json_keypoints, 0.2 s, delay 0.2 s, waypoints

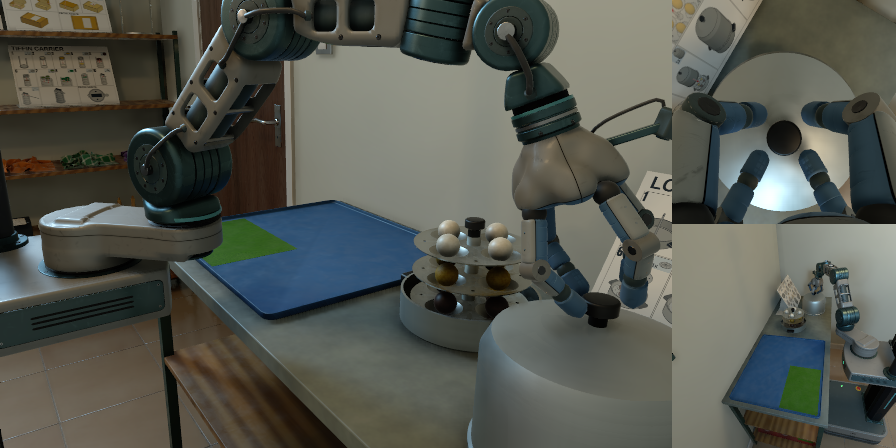R 421 -637 1028, 20 -35 -91, -94 21 -28, 50, tips 0 -34 157, 35 0 158, 0 35 158, -35 0 157. Base. Camera -79 -905 1243, 54 79 -29, 83 -56 1
{"arm": {"points": [397.6, -594.4, 1137.4, 453.9, -644.2, 1037.6, 388.6, -629.4, 1017.8], "thumb": [0.0, -34.3, 157.3], "index": [34.9, 0.0, 157.5], "middle": [0.0, 34.6, 157.8], "ring": [-34.8, 0.0, 157.2]}, "base": [0.0, 0.0, 0.000]}

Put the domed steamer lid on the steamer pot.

{"arm": {"points": [397.2, -593.8, 1122.1, 453.6, -643.7, 1022.3, 388.0, -628.8, 1002.5], "thumb": [0.0, -34.2, 157.4], "index": [34.8, 0.0, 157.6], "middle": [0.0, 34.8, 157.9], "ring": [-35.1, 0.0, 157.3]}, "base": [0.1, 0.0, -0.001]}
